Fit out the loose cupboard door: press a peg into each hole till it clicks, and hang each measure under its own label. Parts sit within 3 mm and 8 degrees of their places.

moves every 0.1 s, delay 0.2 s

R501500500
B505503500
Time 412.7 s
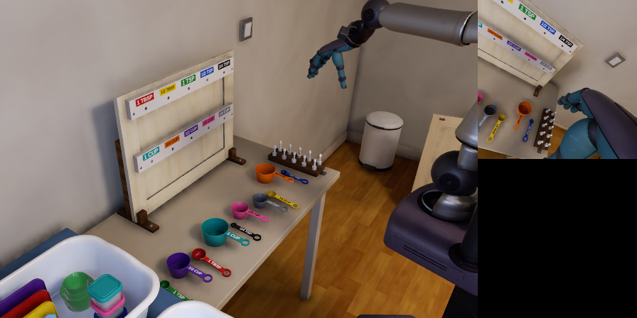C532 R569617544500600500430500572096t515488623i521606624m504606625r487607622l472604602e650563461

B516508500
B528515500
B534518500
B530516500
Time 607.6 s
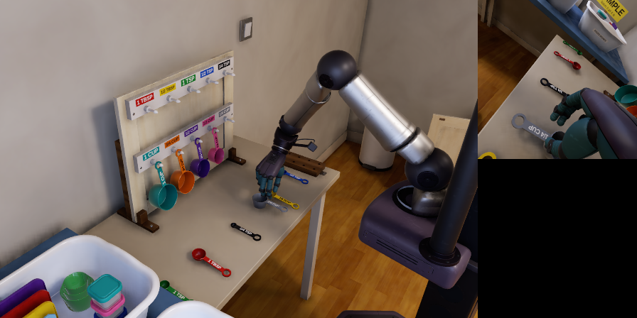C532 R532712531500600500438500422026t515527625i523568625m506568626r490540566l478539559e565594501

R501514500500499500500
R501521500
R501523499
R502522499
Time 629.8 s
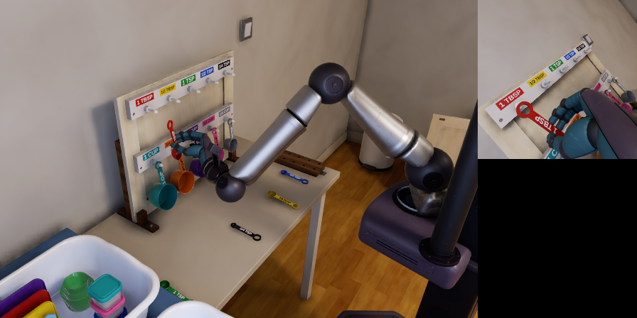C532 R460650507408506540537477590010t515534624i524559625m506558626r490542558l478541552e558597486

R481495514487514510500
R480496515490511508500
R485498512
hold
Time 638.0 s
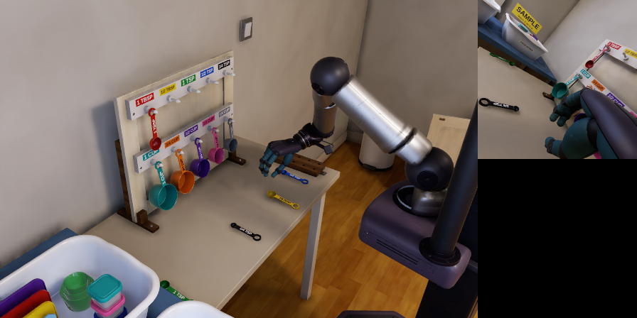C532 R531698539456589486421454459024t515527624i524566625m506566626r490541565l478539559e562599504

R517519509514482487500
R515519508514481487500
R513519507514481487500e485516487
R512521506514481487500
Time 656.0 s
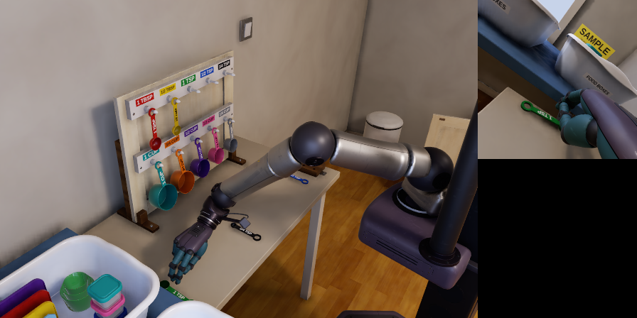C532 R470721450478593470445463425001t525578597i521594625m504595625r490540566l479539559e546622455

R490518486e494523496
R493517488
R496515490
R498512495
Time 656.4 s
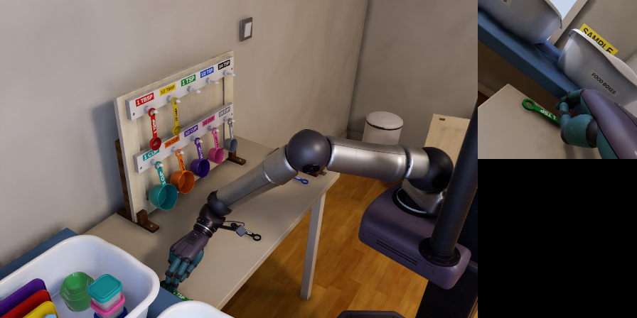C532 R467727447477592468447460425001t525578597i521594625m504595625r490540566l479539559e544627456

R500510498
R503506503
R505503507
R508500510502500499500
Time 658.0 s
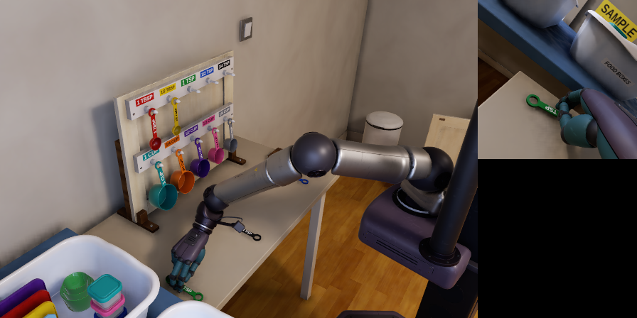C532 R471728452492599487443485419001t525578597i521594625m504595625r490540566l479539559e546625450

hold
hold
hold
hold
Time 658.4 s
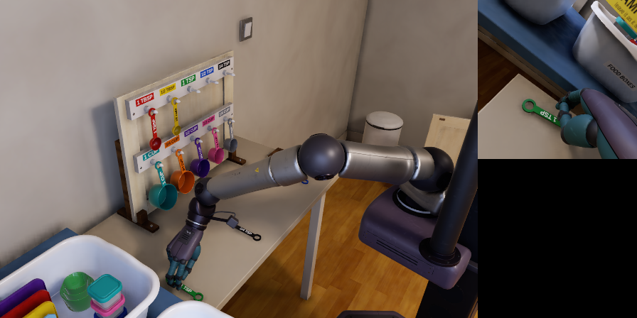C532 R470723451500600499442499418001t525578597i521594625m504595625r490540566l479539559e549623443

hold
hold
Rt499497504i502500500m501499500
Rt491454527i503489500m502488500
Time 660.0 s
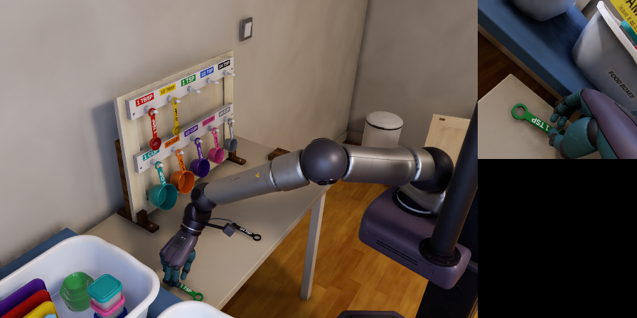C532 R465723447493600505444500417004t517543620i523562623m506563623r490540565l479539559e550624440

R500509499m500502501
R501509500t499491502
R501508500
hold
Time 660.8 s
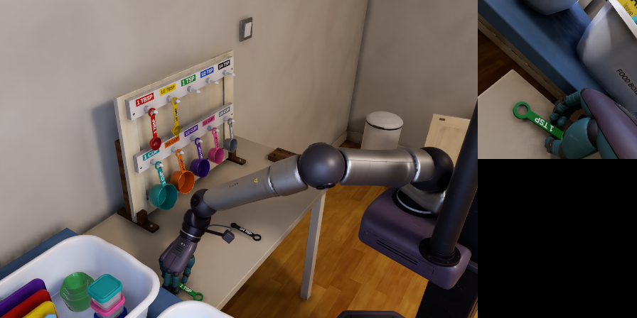C532 R464727446491599505444500417024t515527625i524566625m506566625r490540566l478539559e549627440

hold
Rt500506500i500496500m500496500
hold
Rt500506500i500495500m500496500
Rt500505500i500495500m500496500
Rt500505500i500495500m500496500
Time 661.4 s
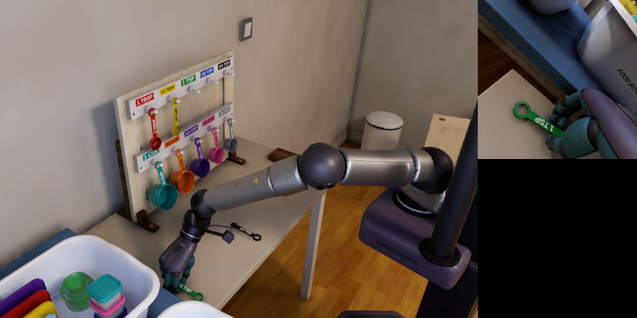C532 R464727446491599505444500417016t515532625i524563625m506563625r490540566l478539559e549627440

Rt500501500i500495500m500495500
Rt500505498i499499499m500499499
Rt501508497i499498499m500499499r500500497l501500498
R501493501i499499499
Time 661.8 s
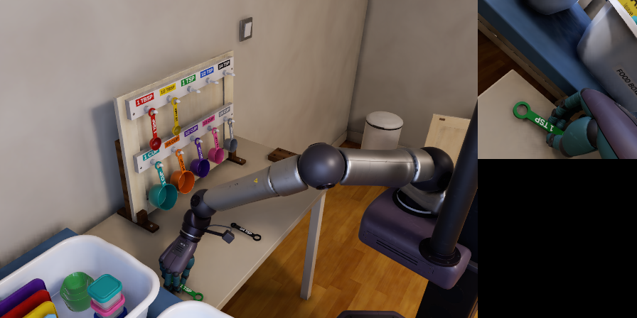C532 R464727446491599505444500417011t515533625i524559626m506559626r490540566l478539559e549627440

R501480500t501508498i499496499m500496499r500500497l501500497
R502469502498503501500r500500497
R503462504494507504500l500500498
R504462509490512506500e510470504
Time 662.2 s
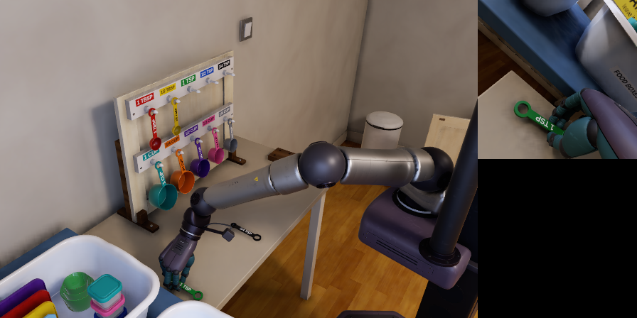C532 R464725446491599505444500417010t515535624i524560626m506561626r490540563l479539557e549626440

R505466512486515508500r500501498l500501498e510470508
R506470516485517509500e508472511
R507473519484517510500e507474513
R508475521484518510500
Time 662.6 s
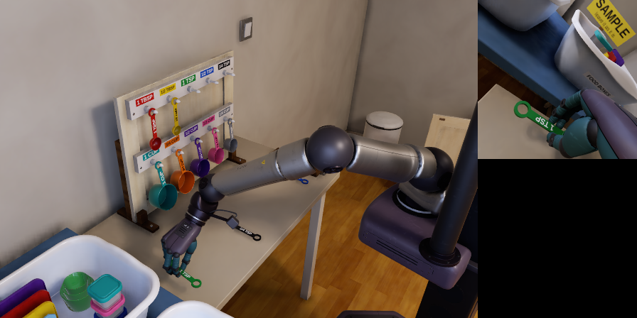C532 R465713448485599496435487425010t515535624i524560625m507560626r490541560l478540554e552617441

R509476523484518510500
R509476525484518510500
R510475527484518510500
R510475529484518510500
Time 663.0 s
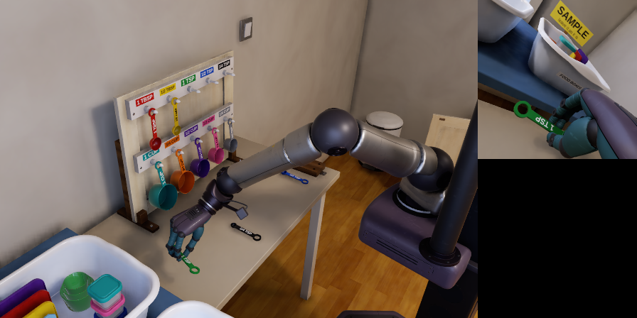C532 R466706454473595483425468443010t515535625i524560625m507560626r490541560l478540554e555608445

R511475530484518510500
R511476532485518510500
R512475533485518510500e504489512
R512476534485518510500
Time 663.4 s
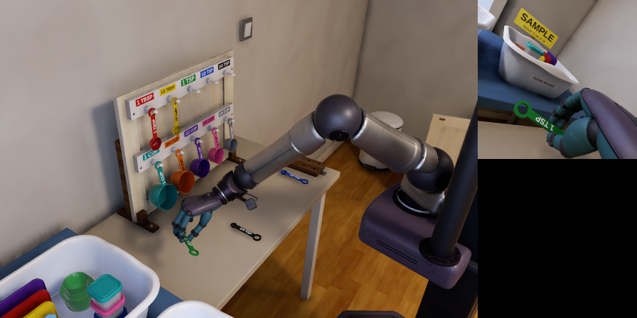C532 R469698463459587474420452465010t515535625i524560625m507560626r490541560l478540554e557603450

R512475535485518510500
R513475536484519510500
R513475536484519511500
R513476537485518511500
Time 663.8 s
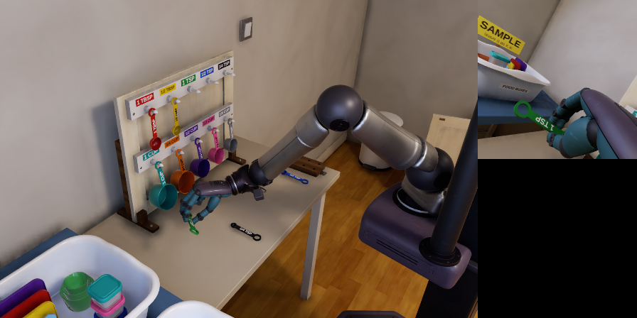C532 R471690473444577470421439490010t515535625i524560625m507560626r490541560l478540554e558599455

R513476537485518511500
R513476538485518511500e503494513
R513476538485518511500e503495512
R513477538485518511500e503495511
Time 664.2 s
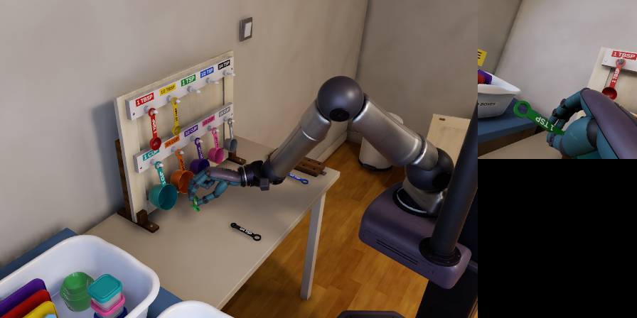C532 R475682485430565471429431516010t515535625i524560625m507560626r490541560l478540554e559596460

R513477538485518511500e503494512
R513478538485519511500
R512478538485519511500
R512479538485518511500
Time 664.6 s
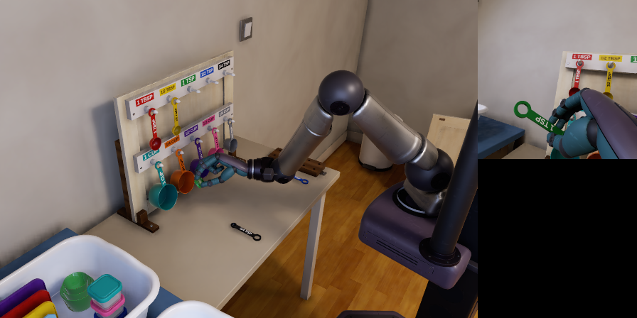C532 R478674497418552476443428540010t515535625i524560625m507560626r490541560l478540554e560594464

R511479537485518511500
R511480536485518511500
R510480535485518511500
R510481535485518511500
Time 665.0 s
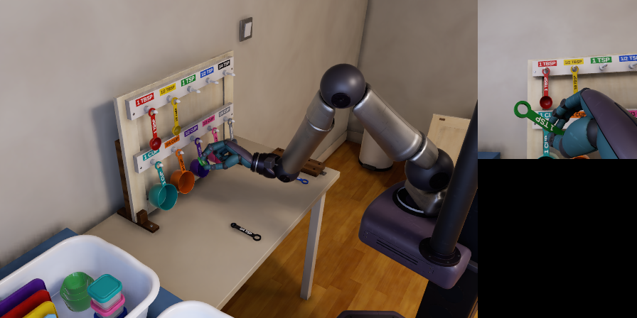C532 R481667510409538486462431562010t515535625i524560625m507560626r490541560l478540554e562592468

R509482534485519511500e505495505
R508482533485519512500t500507498i500497499m499496498r500501499
R507483532485518512500
R506484531485518512500
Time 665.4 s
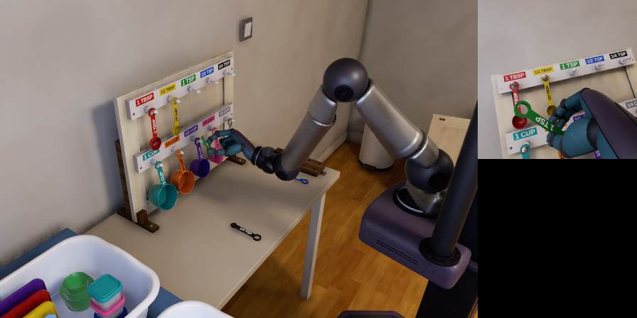C532 R483661521403526500484439578010t515535624i524560625m507560626r490541560l478540554e563589471

R505485530485518512500
R504486528485518512500
R503486526485518512500
R502488525485518511500
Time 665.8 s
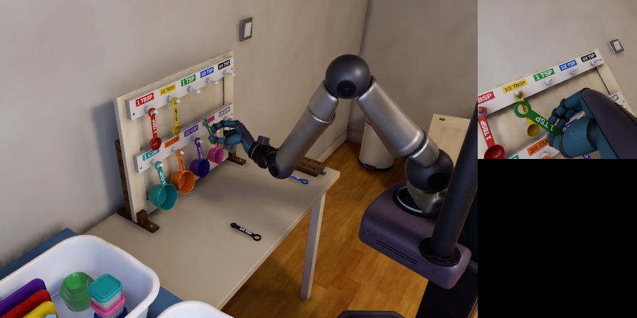C532 R484656531402514516507452587010t515535624i524560625m506560625r490542559l478540554e565588473

R501488524485518511500
R499490522484518512500
R497490521484518512500
R495491520484517512500
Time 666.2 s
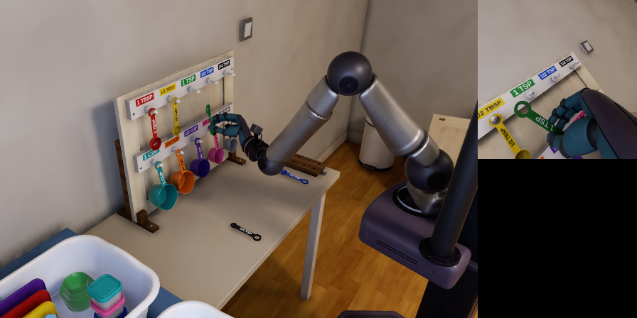C532 R485652540406506533530469590010t515535624i524560625m506560625r490542559l478540554e566587474

R493492521485517512500
R489494520486516511500
R484496520489513509500
R484497516492509506500
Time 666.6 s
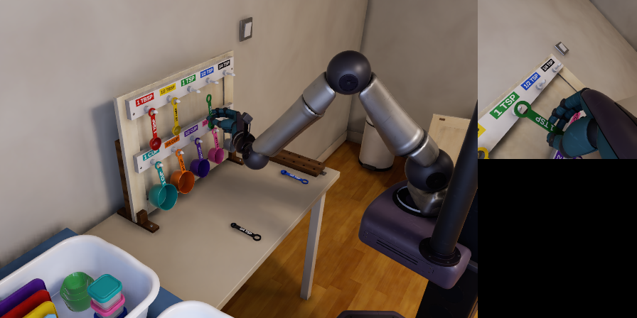C532 R483649547413501550549489586010t515535624i524560625m506560625r490542559l478540554e566587476

hold
hold
R500499501499501501500
hold
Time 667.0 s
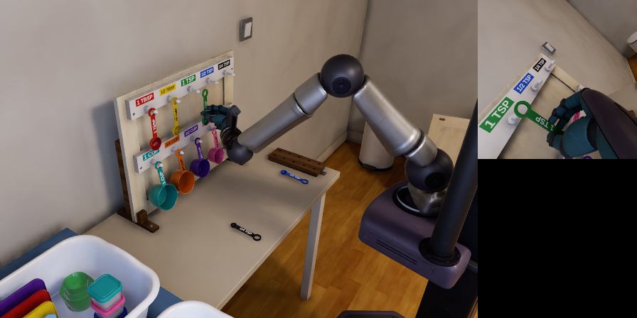C532 R479648552418500558558500582010t515535624i524560625m506560625r490542559l478540554e563590479

R501499500
hold
R499499502
R494499504502502500500
R490499507
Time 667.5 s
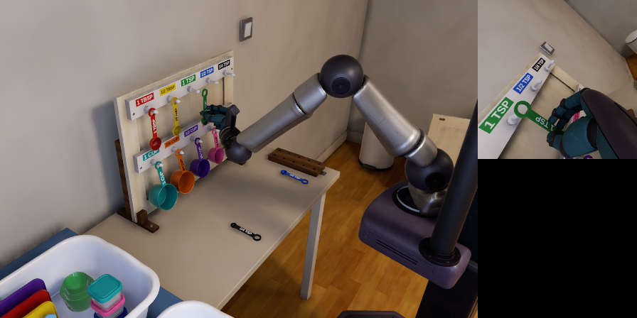C532 R478648553419500558558501581010t515535624i524560625m506560625r490542559l478540554e563590479

R487499508502502499500
R487499509e490511501
R488498509
R489499509
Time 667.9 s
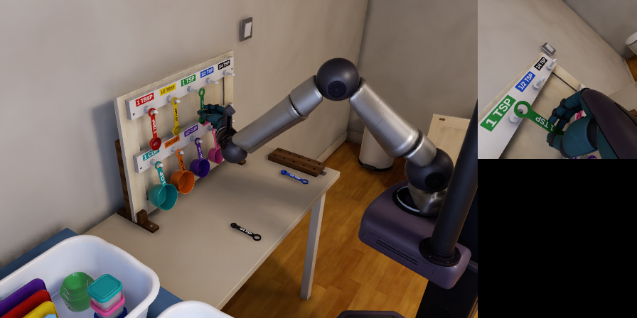C532 R475648554420499560560499580010t515535624i524560625m506560625r490542559l478540554e561593480

R491500508
R494502506
R497504503
R499504501
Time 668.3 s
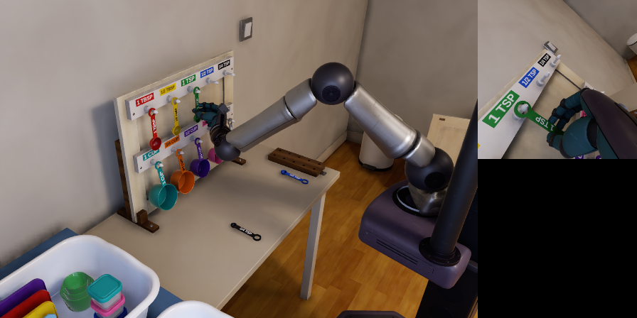C532 R471648557420500560560498580010t515535624i524560625m506560625r490542559l478540554e559595480

hold
hold
hold
hold
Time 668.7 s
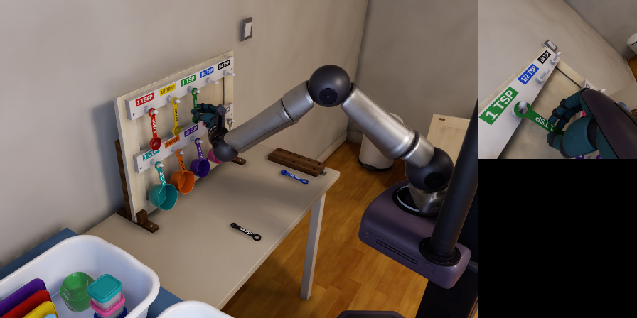C532 R470650558420500560560498580010t515535624i524560625m506560625r490542559l478540554e557597481

Rt500503499i500498499m500498499
Rt499500500i500499500m500499500
Rt500498500i500502500m500502500
Rt500496500i500505500m500505500
Rt500493500i500507500m500507500r500500502l500500501
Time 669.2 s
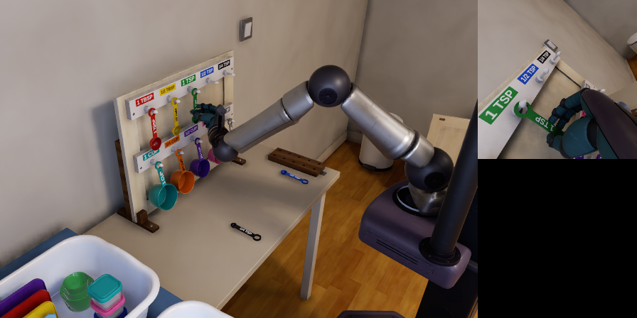C532 R470650558420500560560498580012t515533625i524560626m506560625r490542559l478540554e557597481

Rt500494500i500504500m500504500l500499503
Rt500497500l501498503
Rr500500502l501499503
hold
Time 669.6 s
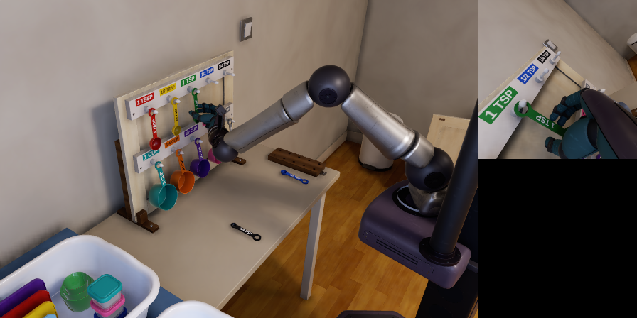C532 R470650558420500560560498580024t515527625i524566625m506566625r490542561l478540556e557597481

R502499500r500500502l500500502
R503499499r500500502
R505499497
R511499493r500500502l500500501
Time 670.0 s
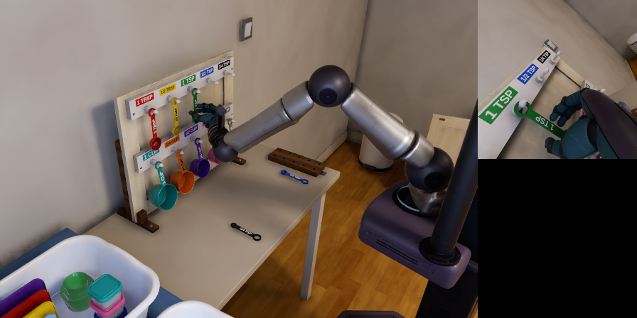C532 R470650558420500560560498580024t515527625i524566625m506566625r490542563l479539558e557597481

R519499487501499499500
R526500484503497496500r500499501
R528500485506493491500r500499501
R526501489509489486500
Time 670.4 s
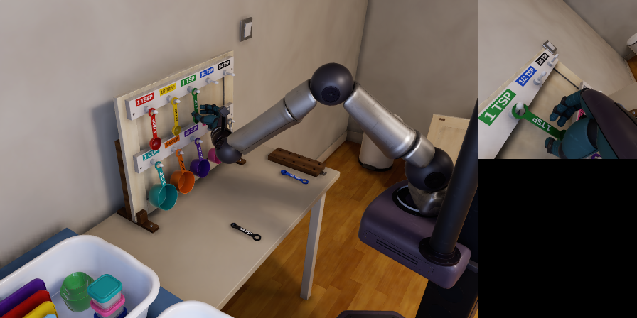C532 R473650555420500560560498580024t515527625i524566625m506566625r490541565l478539560e558595480

R523502493511487484500
R521503496512485483500
R520504498512485482500
R519505500511484482500
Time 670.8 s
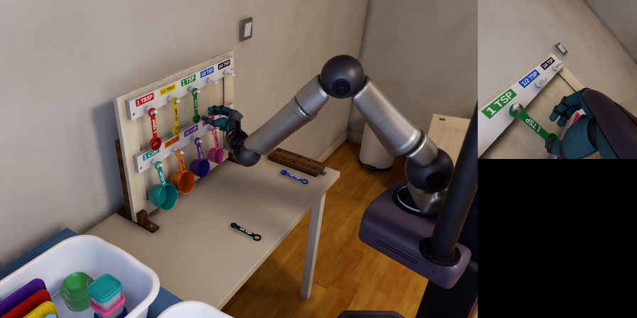C532 R481651551414506551549482585024t515527625i524566625m506566625r490540566l478539560e563590477

R520505501510484482500
R520506503510483483500
R520507503510483483500
R521508504510482483500
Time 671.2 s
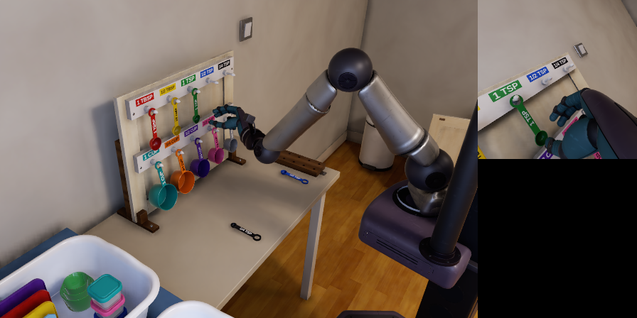C532 R486653551409518537528464589024t515527625i524566625m506566625r490540566l478539560e567586478

R521509505510482483500
R522510506509481484500
R523510507509481484500
R523511508508481484500
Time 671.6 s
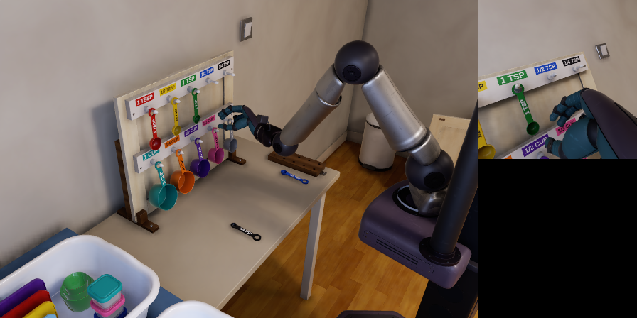C532 R492656552408532522504451587024t515527625i524566625m506566625r490540566l478539560e571583481

R524512509508481484500
R524513510508480484500e508499519
R525514511508479485500
R526515511508479485500
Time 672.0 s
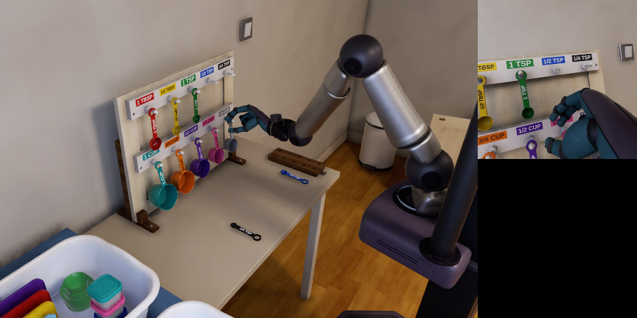C532 R499660554412547507477445581024t515527625i524566625m506566625r490540566l478539560e575581487

R526516512507479485500
R526516513507479486500
R527517514507478486500
R528518514507478487500
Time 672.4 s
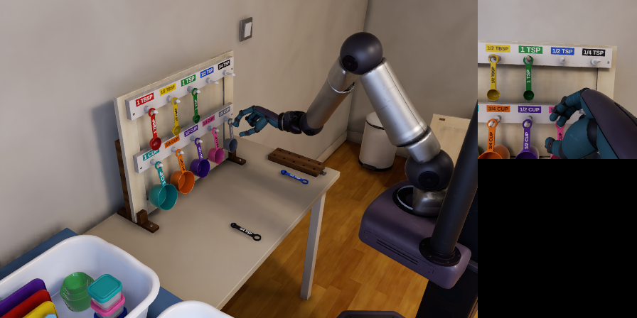C532 R506665557421560493452445568024t515527625i524566625m506566625r490540566l478539560e577581493

R528519515507478487500
R528519515507478487500
R528520516507477487500
R528520516507477488500e491522527
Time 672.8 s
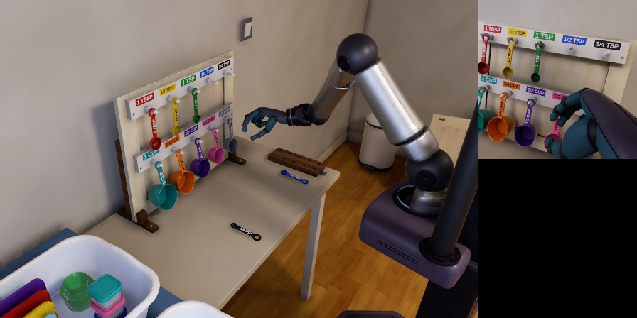C532 R515672561433572481430448549024t515527625i524566625m506566625r490540566l478539560e577584502

R529521516508477489500
R528522516508477489500
R528522516508477490500
R528522516508477490500
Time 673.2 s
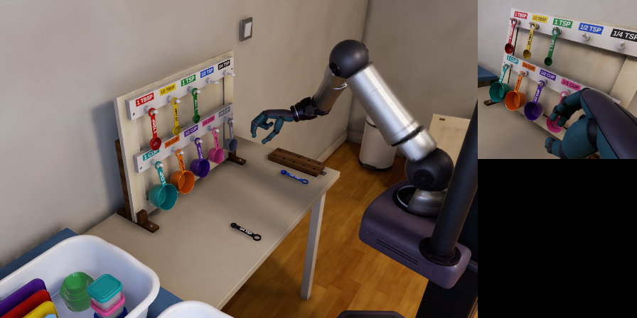C532 R524679566449582472414456526024t515527625i524566625m506566625r490540566l478539560e574590510

R527522516508477491500
R527523516508476492500
R526523516508476492500
R526523515508476493500
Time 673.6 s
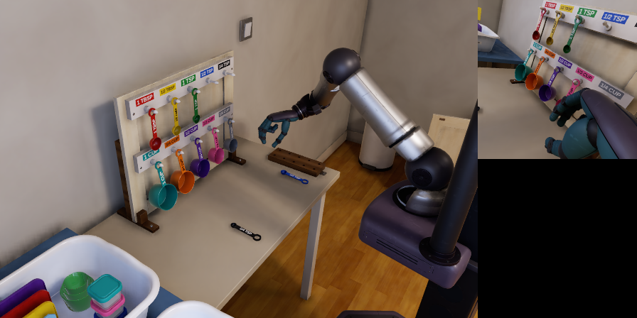C532 R533686571466589469407464500024t515527625i524566625m506566625r490540566l478539560e573598518

R525523514509477493500
R524523513510477494500
R523523513510476494500
R521523512511476495500
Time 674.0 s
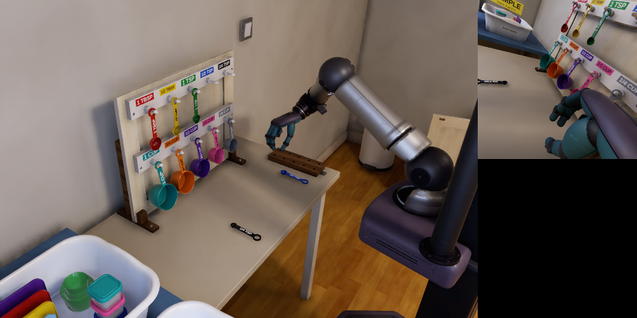C532 R541694576481594471408473473024t515527625i524566625m506566625r490540566l478539560e572607526

R520523511511476496500
R518523509512477496500
R517523508512477497500
R515523508513477498500
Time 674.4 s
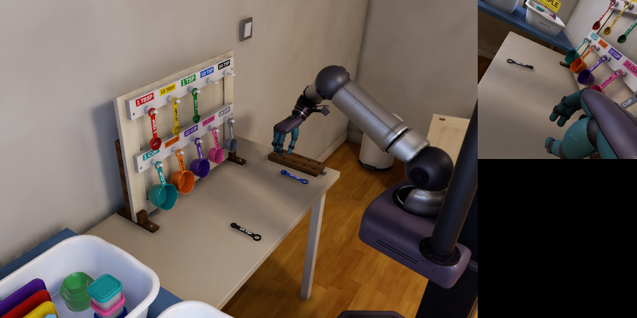C532 R548701580493597479417482447024t515527625i524566625m506566625r490540566l478539560e571614531

R514525506513477498500
R512527505513480499500
R508530503511483499500
R505526501508489500500
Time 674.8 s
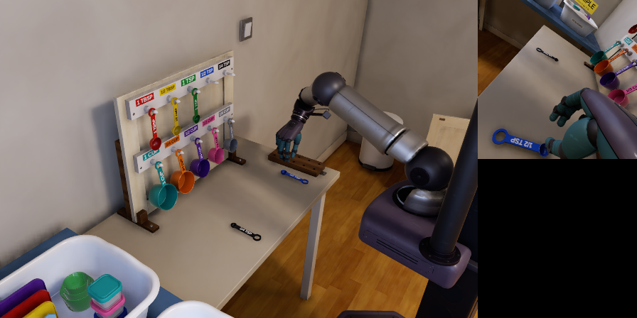C532 R553709583499600491432493427024t515527625i524566625m506566625r490540566l478539560e569620532

R503518500
R502508500502497500500
hold
hold
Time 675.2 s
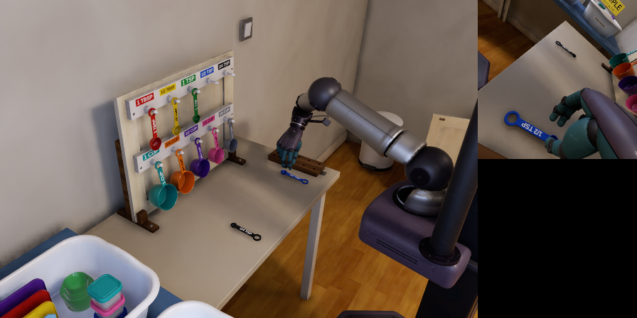C532 R555717584500600500442500419024t515527625i524566625m506566625r490540566l478539560e567623532

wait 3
R500499499
hold
hold
R500507499
R500514498500501500500
R500521498
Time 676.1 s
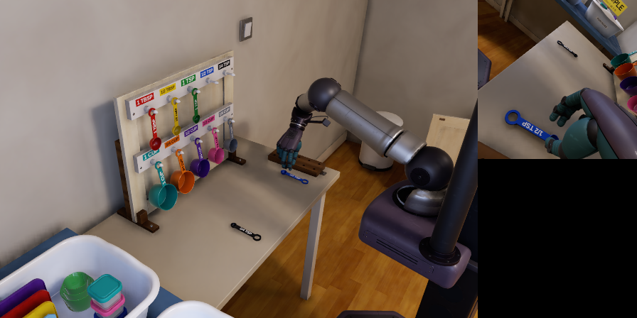C532 R555717584500600500443500418024t515527625i524566625m506566625r490540566l478539560e567624532

R501523499
R501522499
R501520499
R501513499
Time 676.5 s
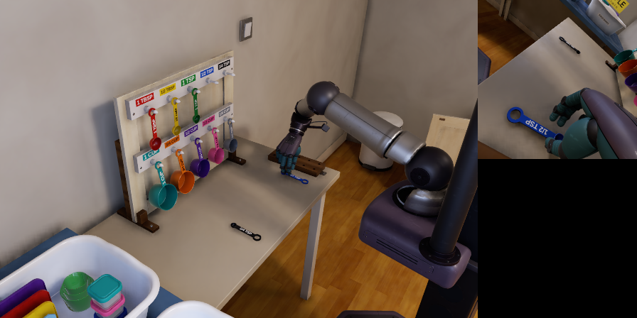C532 R554723583500600500442500419024t515527625i524566625m506566625r490540566l478539560e567627532

hold
hold
hold
hold
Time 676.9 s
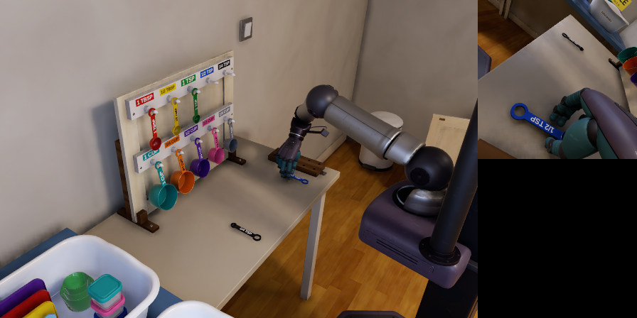C532 R554727583500600500442500419024t515527625i524566625m506566625r490540566l478539560e566630533

hold
Rt501500500
R500501500
hold
hold
Rt500500499
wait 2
Ri499500500
Rt500503501i499495500m501495500
hold
Ri500495500m500495500
Rt500505500i500495500m500495500
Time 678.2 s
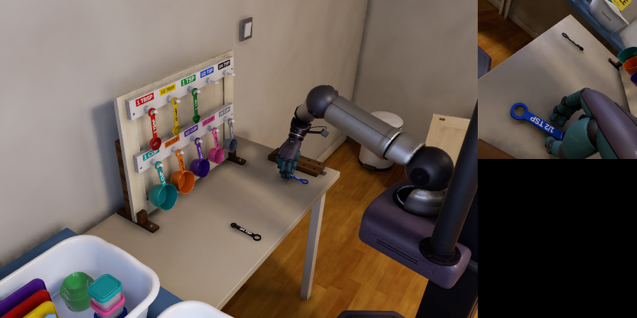C532 R554728583500600500442500419022t515528624i524565625m506565625r490540566l478539560e566630534

Rt499505500i500495500m500495500
Rt499506500i500495500m500495500
Rt500502500i500495500m500495500
Rt500506498i500498499m500498499
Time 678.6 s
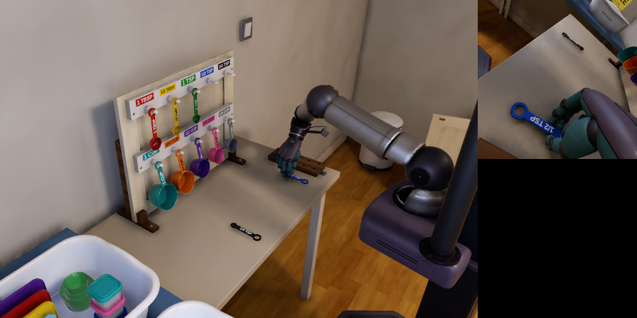C532 R554727583500600500442500419013t515531625i523558626m507558625r490540566l478539560e566630534

R501499499t500509497r500500497l501501498
R501489499
R501476499499501501500t500510498i499496499m499496498r500500497l501500497
R500466499497505503500t501508499i499495499m499494498r500500497l500500498
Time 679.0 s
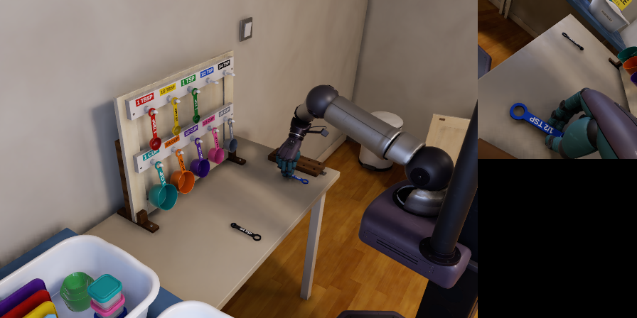C532 R554727583500600500442500419011t515531625i524557625m507557626r490540565l479539559e566630533

R499464499494511505500
R497467498492516508500t501508498r500501497l500501498
R495471498490519510500
R494474497489520511500
